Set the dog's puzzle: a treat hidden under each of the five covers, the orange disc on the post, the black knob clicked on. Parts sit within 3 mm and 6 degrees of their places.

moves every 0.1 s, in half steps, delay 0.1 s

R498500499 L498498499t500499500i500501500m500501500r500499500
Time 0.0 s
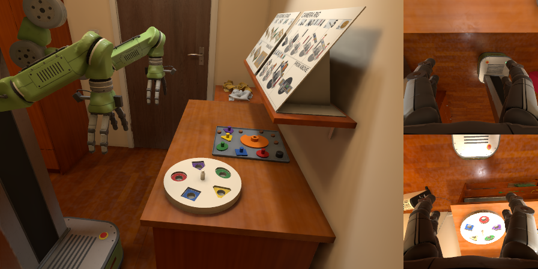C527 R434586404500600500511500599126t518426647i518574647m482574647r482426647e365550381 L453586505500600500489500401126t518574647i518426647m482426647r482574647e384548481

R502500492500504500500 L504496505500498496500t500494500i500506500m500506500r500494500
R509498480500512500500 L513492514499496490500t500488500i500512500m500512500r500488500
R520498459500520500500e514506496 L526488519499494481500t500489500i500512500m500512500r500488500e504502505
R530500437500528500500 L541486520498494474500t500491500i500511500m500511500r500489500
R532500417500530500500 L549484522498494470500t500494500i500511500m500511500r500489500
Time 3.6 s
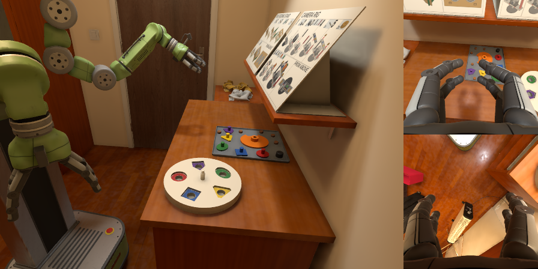C527 R428586341500600500584500554126t518426647i518574647m482574647r482426647e367550380 L506555527583556496496500400027t518522647i518478646m482478646r482522646e399564499

B510556439
B510555441
B510551444
R497500496 B508545451
B506537459
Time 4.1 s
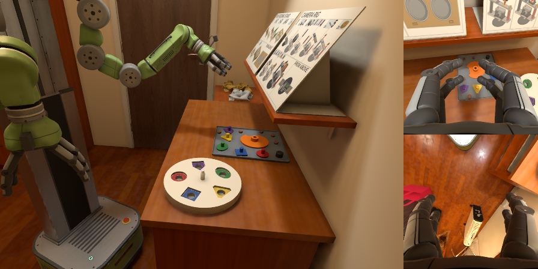C527 R417586353500600500594500534126t518426647i518574647m482574647r482426647e366550404 L535555516580556478473500404027t518522647i518478646m482478646r482522646e424564513

B504527470
B502515483
hold
hold
hold
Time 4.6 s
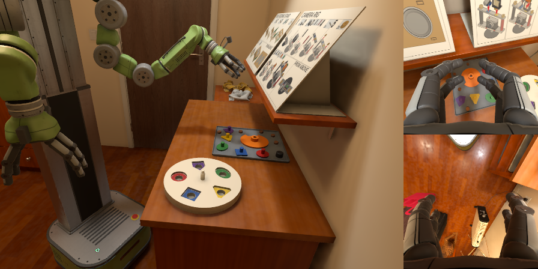C527 R413586358500600500597500525126t518426647i518574647m482574647r482426647e367550414 L546555510577556470464500407027t518522647i518478646m482478646r482522646e435564517

hold
hold
hold
hold
hold
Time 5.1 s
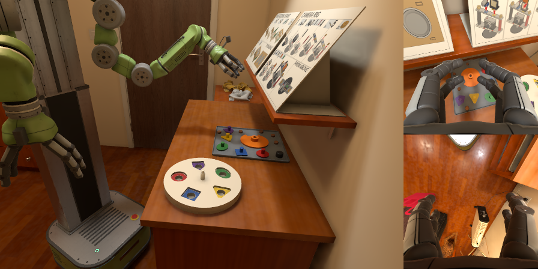C527 R413586358500600500597500525126t518426647i518574647m482574647r482426647e367550414 L546555509577556470464500407027t518522647i518478646m482478646r482522646e435564517

hold
hold
R497502501 L497500501
R499508502e501508498 L499508502e500508500
R499518502e501520498 L499518502e500520500
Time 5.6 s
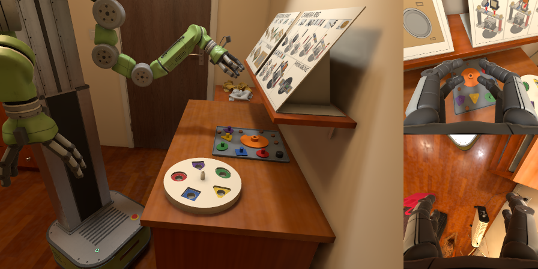C527 R412586358500600500597500525126t518426647i518574647m482574647r482426647e367550414 L545555509577556470464500407027t518522647i518478646m482478646r482522646e435564517

R498528499e501530498 L498530499e502532501
R498538499e500538500 L498538499e500540500
R497548501e500546500 L497546501e498544499
R497552501e500550500 L497550501e496546500
R498546499e501548498 L497546501e498546499
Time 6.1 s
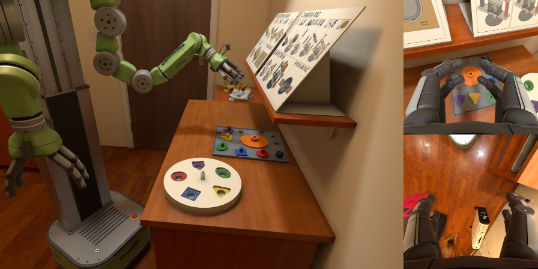C527 R413596358500600500597500525126t518426647i518574647m482574647r482426647e367559414 L546564509577556470464500407027t518522647i518478646m482478646r482522646e434573517

R497544501e501546498 L497544501e500546500
R499542502e500544500 L497542501e500544500
R499542502e500542500 L497540501e500542500
R498542499e501542498 L498540499e500542500
R498542499e501542498 L498540499e502542501
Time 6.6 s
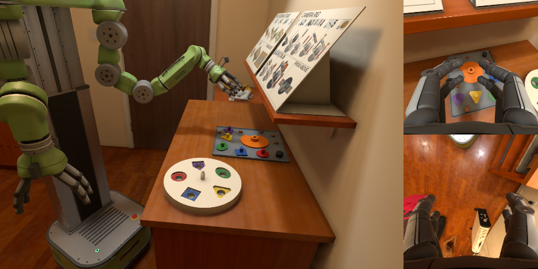C527 R413609358500600500597500525126t518426647i518574647m482574647r482426647e367572414 L546577509577556470464500407027t518522647i518478646m482478646r482522646e434585517

R497540501e500542500 L497540501e502542501
R497538501e500542500 L497538501e502542501
R497542501e500542500 L499542502e500542500
R500540500e501540498 L499538502e502540501
R499540502e501540498 L497538501e500540500
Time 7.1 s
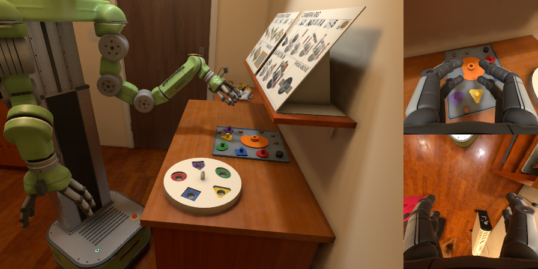C527 R412620358500600500597500525126t518426647i518574647m482574647r482426647e367584414 L546589509577556470464500407027t518522647i518478646m482478646r482522646e434597517

R497540501e500542500 L498540499e500542500
R497538501e500540500 L498540499e500542500
R498534499e501536498 L497534501e503538499
R498526499e501530498 L497524501e506532501
R497514501e501518498 L497512501e506520501
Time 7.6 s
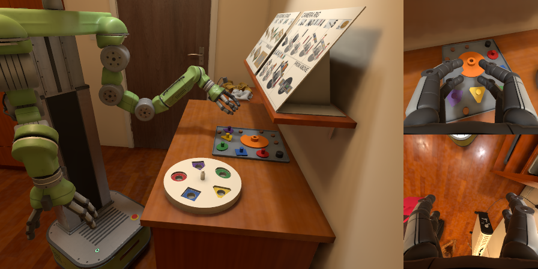C527 R412631358500600500597500525126t518426647i518574647m482574647r482426647e367595414 L546600509577556470464500407027t518522647i518478646m482478646r482522646e434608517

R499504502
hold
hold
hold
L521506495
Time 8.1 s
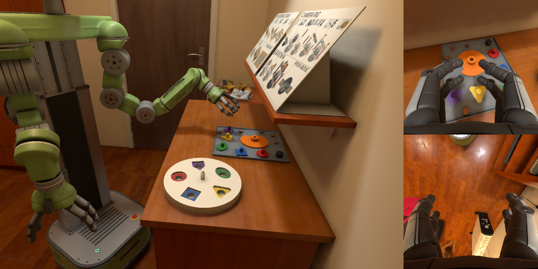C527 R413633358500600500597500525126t518426647i518574647m482574647r482426647e367597414 L545602509577556470464500407027t518522647i518478646m482478646r482522646e435610517

L545514488
L568524480
L584532475
L592534473
L595534472
